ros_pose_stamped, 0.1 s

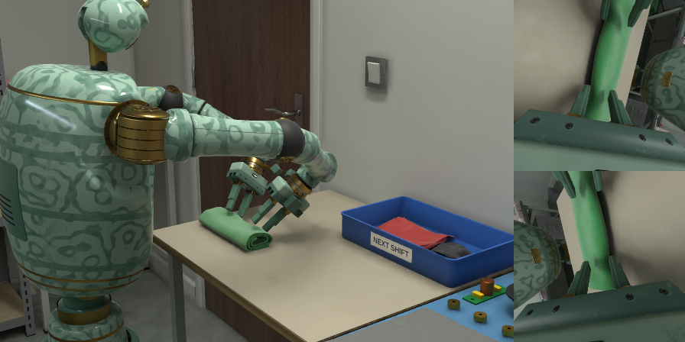R 466 -54 848, -63 33 -70, 74 1 -67, 34. L 467 79 846, -63 -33 -71, -75 0 66, 34. Base. Camera -459 -1491 1491, 51 81 -28, 84 -54 -2
right_pose: {position: {x: 0.4659, y: -0.0536, z: 0.8484}, orientation: {x: -0.690, y: -0.610, z: 0.138, w: 0.363}}
right_gripper: {position: 0.0344}
left_pose: {position: {x: 0.4670, y: 0.0795, z: 0.8457}, orientation: {x: 0.693, y: -0.611, z: -0.136, w: 0.357}}
left_gripper: {position: 0.0339}
base: {forward: 0.0000, left: 0.0000, turn_left: 0.000}

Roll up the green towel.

right_pose: {position: {x: 0.4825, y: -0.0536, z: 0.8576}, orientation: {x: -0.697, y: -0.630, z: 0.099, w: 0.328}}
right_gripper: {position: 0.0374}
left_pose: {position: {x: 0.4836, y: 0.0805, z: 0.8549}, orientation: {x: 0.700, y: -0.630, z: -0.097, w: 0.322}}
left_gripper: {position: 0.0379}
base: {forward: 0.0000, left: 0.0001, turn_left: 0.000}
